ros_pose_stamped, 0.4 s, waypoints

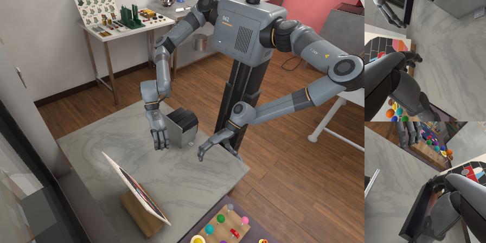R 603 23 139, 6 -1 -100, 33 94 0, 96, tips 16 -17 119, 30 117 118, 6 114 121, -18 106 121. L 475 269 131, 22 43 -88, -77 63 12, 96, tips 16 31 111, 31 -124 111, 6 -125 113, -20 -125 109. Base. Camera 991 535 854, -52 -50 -69, -73 68 6
right_pose: {position: {x: 0.6034, y: 0.0228, z: 0.1389}, orientation: {x: 0.166, y: 0.986, z: -0.003, w: 0.029}}
right_gripper: {position: 0.0960}
right_thumb: {thumb_x: 0.0164, thumb_y: -0.0173, thumb_z: 0.1190}
right_index: {index_x: 0.0302, index_y: 0.1165, index_z: 0.1178}
right_middle: {middle_x: 0.0056, middle_y: 0.1141, middle_z: 0.1214}
right_ring: {ring_x: -0.0179, ring_y: 0.1057, ring_z: 0.1208}
left_pose: {position: {x: 0.4750, y: 0.2693, z: 0.1307}, orientation: {x: -0.399, y: 0.883, z: 0.155, w: 0.192}}
left_gripper: {position: 0.0960}
left_thumb: {thumb_x: 0.0165, thumb_y: 0.0306, thumb_z: 0.1107}
left_index: {index_x: 0.0311, index_y: -0.1237, index_z: 0.1115}
left_middle: {middle_x: 0.0056, middle_y: -0.1250, middle_z: 0.1128}
left_ring: {ring_x: -0.0198, ring_y: -0.1246, ring_z: 0.1092}
base: {forward: 0.0000, left: 0.0000, turn_left: 0.000}

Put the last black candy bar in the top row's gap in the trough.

right_pose: {position: {x: 0.5771, y: -0.0107, z: 0.1693}, orientation: {x: 0.295, y: 0.955, z: -0.004, w: 0.026}}
right_thumb: {thumb_x: 0.0171, thumb_y: 0.0057, thumb_z: 0.1240}
right_index: {index_x: 0.0292, index_y: 0.0970, index_z: 0.1247}
right_middle: {middle_x: 0.0056, middle_y: 0.1023, middle_z: 0.1238}
right_ring: {ring_x: -0.0176, ring_y: 0.1056, ring_z: 0.1208}
left_pose: {position: {x: 0.4738, y: 0.2691, z: 0.1314}, orientation: {x: -0.399, y: 0.883, z: 0.155, w: 0.193}}
left_thumb: {thumb_x: 0.0166, thumb_y: 0.0300, thumb_z: 0.1107}
left_index: {index_x: 0.0314, index_y: -0.1243, index_z: 0.1111}
left_middle: {middle_x: 0.0056, middle_y: -0.1247, middle_z: 0.1131}
left_ring: {ring_x: -0.0200, ring_y: -0.1247, ring_z: 0.1091}
base: {forward: -0.0001, left: 0.0000, turn_left: 0.000}
